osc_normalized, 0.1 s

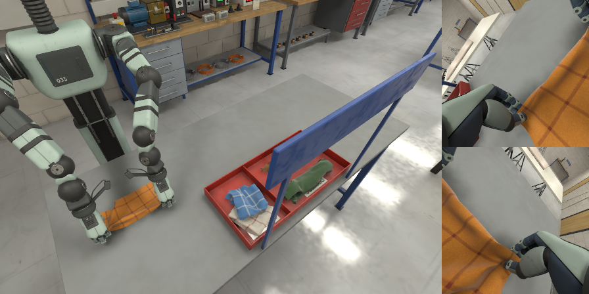R 622 -121 25, -22 0 -98, 98 -4 -22, 7, tips 12 30 104, 18 48 105, 2 51 105, -11 50 103. L 625 91 23, -22 0 -98, -98 2 22, 4, tips 13 -32 104, 18 -48 106, 4 -49 105, -12 -50 103. Base. Camera 1115 25 770, -58 39 -72, 57 82 -1

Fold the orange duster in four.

[0.000, 0.000, 0.000, 0.000, 0.000, 0.000, 0.09, 0.000, 0.000, 0.000, -0.004, 0.008, 0.000, 0.000, 0.000, 0.000, 0.004, 0.010, -0.003, 0.000, 0.000, 0.000, 0.000, 0.000, 0.000, 0.22, 0.000, 0.000, 0.000, 0.001, -0.016, 0.000, 0.000, 0.000, 0.000, 0.007, -0.004, -0.004, 0.000, 0.000, 0.000]
